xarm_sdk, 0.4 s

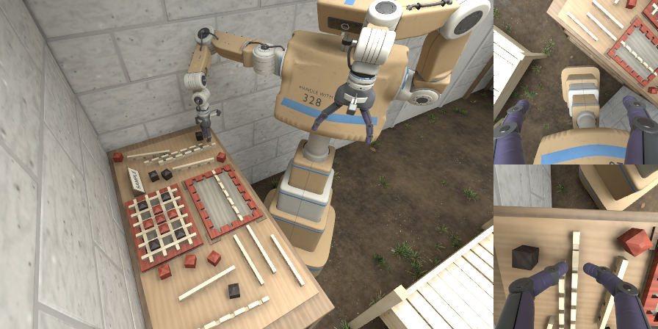R 124 -532 887, 0 0 -100, 65 76 0, 20, tips 0 -19 146, 0 18 146. L 343 51 1270, 0 0 -100, 0 -100 0, 126, tips 0 75 146, 0 -74 147. Base. Camera 952 -1 1718, -64 -24 -73, -37 93 1
right.set_servo_cartesian([123.8, -532.0, 887.4, -179.9, 0.0, 139.4])
right.set_gripper_position(136)
right.move_thumb(0.0, -18.8, 145.7)
right.move_index(0.0, 18.0, 146.3)
left.set_servo_cartesian([342.7, 51.2, 1270.1, -179.9, 0.2, 0.0])
left.set_gripper_position(850)
left.move_thumb(0.0, 74.6, 146.0)
left.move_index(0.0, -74.0, 146.6)
base.move(0.0, 0.0, 0.0)

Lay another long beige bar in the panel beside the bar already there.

right.set_servo_cartesian([125.7, -533.0, 848.8, -179.8, -0.1, 139.5])
right.move_thumb(0.0, -18.4, 145.7)
right.move_index(0.0, 18.1, 146.2)
left.set_servo_cartesian([342.6, 51.0, 1270.1, -179.9, 0.1, 0.0])
base.move(0.1, 0.0, 0.0)
